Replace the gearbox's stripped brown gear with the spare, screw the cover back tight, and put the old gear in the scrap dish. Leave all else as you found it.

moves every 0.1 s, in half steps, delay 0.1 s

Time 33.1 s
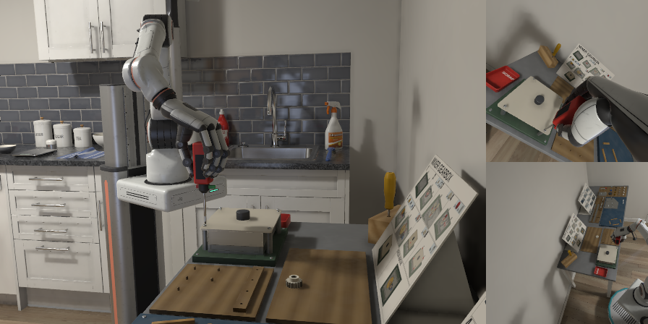C510 R471554566504600497598496479035t522539676i530596678m505595678r483588673l461591655e428457667

R500520502
hold
hold
hold
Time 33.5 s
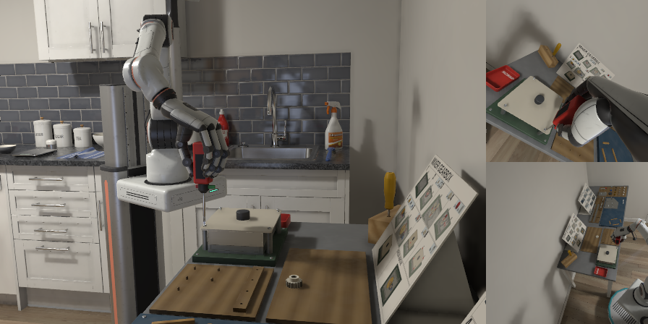C510 R471554566503600496598496479035t522539676i530596678m505595678r483588673l461591655e428457667

R498518504
R498518502
R500518502
hold
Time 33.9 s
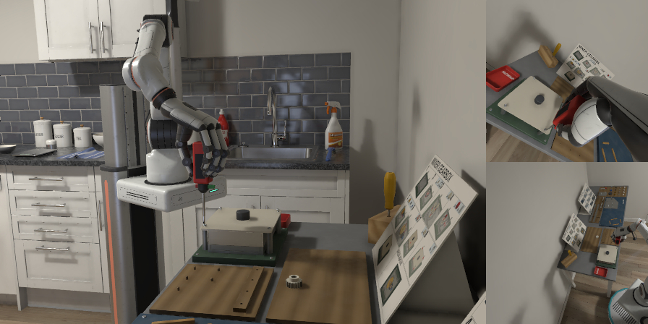C510 R471554566504600496598496479035t522539676i530596678m505595678r483588673l461591655e428457667

hold
R498518502
R500518502
hold
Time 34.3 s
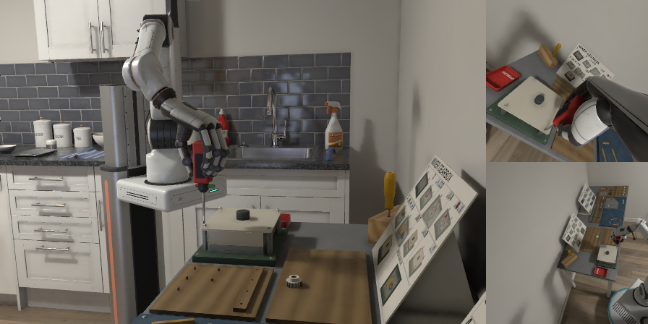C510 R471554566504600497598496479035t522539676i530596678m505595678r483588673l461591655e428457667

hold
R498518502
hold
hold
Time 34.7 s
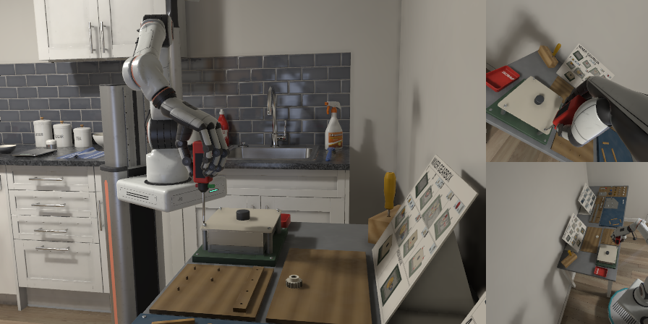C510 R471554566504600497598496479035t522539676i530596678m505595678r483588673l461591655e428457667

hold
R498518502
hold
hold
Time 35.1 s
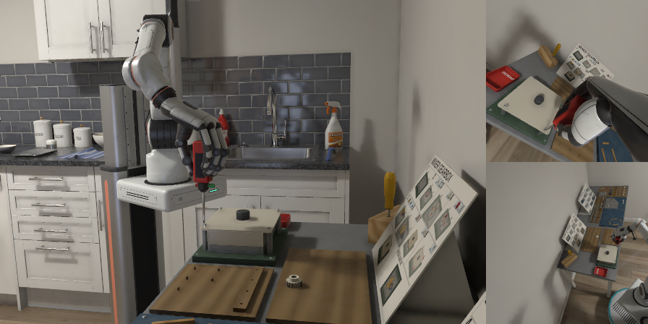C510 R471553566504600497598496479035t522539676i530596678m505595678r483588673l461591655e428457667

hold
hold
hold
hold
